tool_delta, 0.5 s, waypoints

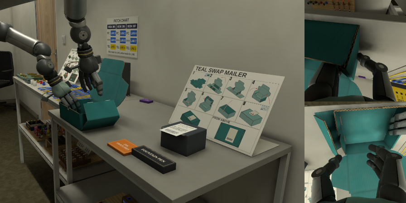R -235 207 1088, 16 95 27, -65 -10 75, 64, tips 0 -44 145, 23 41 147, 0 38 147, -23 38 147. L -364 337 1225, 49 86 13, -54 18 82, 2, tips 0 11 142, 23 -9 146, 0 -9 146, -23 -10 146. Base. Camera 367, 1 22 97, 100 -4 0

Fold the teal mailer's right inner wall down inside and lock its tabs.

R512401490467482495495t500505500i500497500m500500500r500500499 L508502513499502500498t500476486i500518492m500516492r500516493
